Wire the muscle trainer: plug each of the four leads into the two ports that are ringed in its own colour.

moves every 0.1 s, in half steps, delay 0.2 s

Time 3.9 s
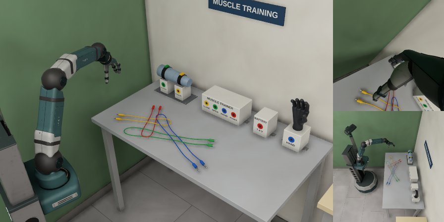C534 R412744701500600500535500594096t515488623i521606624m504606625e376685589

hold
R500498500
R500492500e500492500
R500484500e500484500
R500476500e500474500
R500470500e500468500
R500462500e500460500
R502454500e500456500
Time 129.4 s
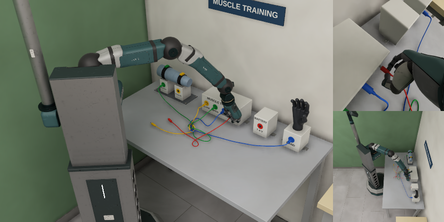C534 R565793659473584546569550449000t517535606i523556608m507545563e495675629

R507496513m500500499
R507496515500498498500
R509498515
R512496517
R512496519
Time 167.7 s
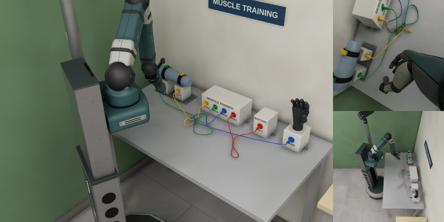C534 R475761700476551583555577469014t517527606i517570608m506544574e465628646

R553514491478428458500t500499500
R554514493476426460500t500499500
R551514491476424462500t500504498i501495498m501500498
R549514491477422464500t500501500i500498500m501500500
R547514492477422466500t500505499i500496499m500500498
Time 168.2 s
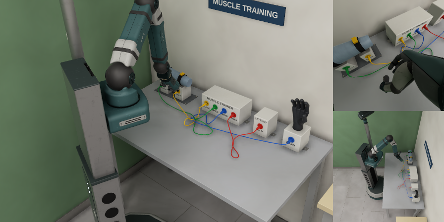C534 R488766696456577546588547505013t518527606i518565608m506544574e475629643

R546514494477422468500t500500501i499502501m500500501
R542514494477420470500
R541514492477420470500
R539514492477420472500
R539514492478420474500
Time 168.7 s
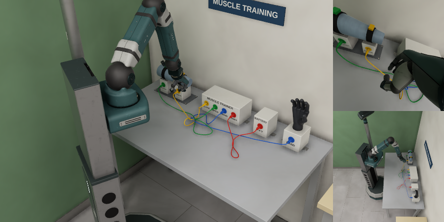C534 R500771692467594498576528559010t518529606i518564607m506544574e481633643

R537516491478418474500
R537516489480418476500
R537518489480418476500
R537518489480418478500
R535518487480418478500
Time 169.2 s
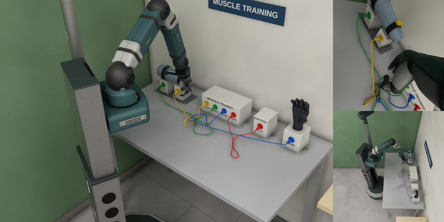C534 R511775689503594467525531592010t517529606i518565608m506544574e485638644

R535518485480416480500
R537518485480416480500
R539518482480418482500
R537516483482426484500
R533516485487436485500
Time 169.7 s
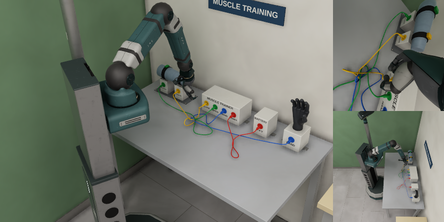C534 R522779685546583470465549580010t518529606i518565608m506544574e488643645

R528520495491456491500
R525524506493474495500
R519528510
R517526512500496498500
R515524515
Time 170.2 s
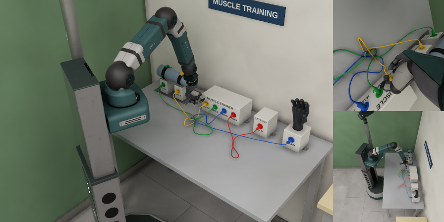C534 R530784685563576485441560554010t517529606i518565608m506544574e492650646

R513524515
R511524515
R511522513
R507514507
R502504504
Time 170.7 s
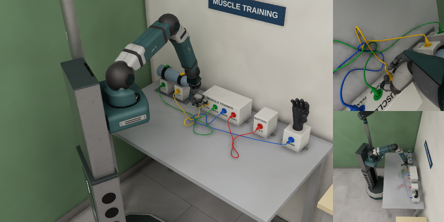C534 R534791688564576486441560554010t518529606i518565608m506544574e494657648

hold
hold
Rt500505500i500495500
hold
Ri501495500
Ri501495500
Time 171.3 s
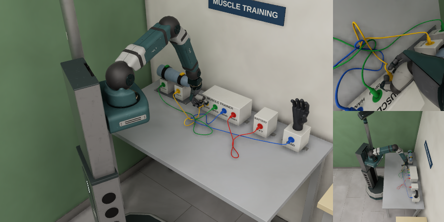C534 R535792689564576486441560554008t518531606i518563608m506544574e494658648

Rt500502500i501495500
Ri500495500
Rt500503500i500495500
Rt500503500i500495500
Rt500500499i500498499
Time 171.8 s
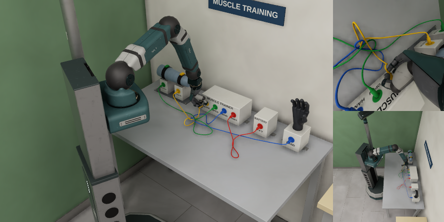C534 R535792689564576486441560554000t518535607i519556608m506544574e494658648

Rt501504497i501495496m500500498
Rt501509494i502492493m500500497
Rt501510494i502491494m500500497
Rt501510495i502490495m500500497
Rt501506498i501494498m500500497
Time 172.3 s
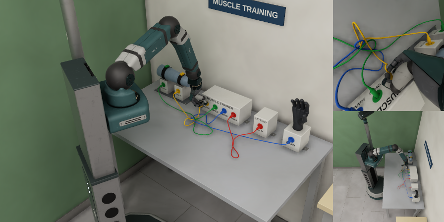C534 R535792689564576486441560554000t518536605i519553607m507544572e494658648

Rm500500497
Ri501494497m500500497
Rt500507497m500500497
hold
Rt501507497m500500497
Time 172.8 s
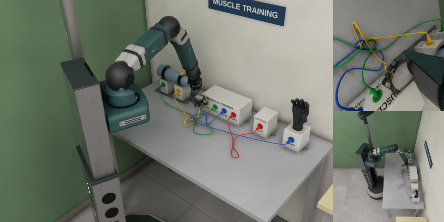C534 R535792689564576486441560554000t518536606i519553607m507544568e494658648

Rt501509496i502492496m500500497
R502500504t501510495i502490495
R507498505t501511494i501490494m500501498
R509498507
R511498511500502500500t501513493i501488492
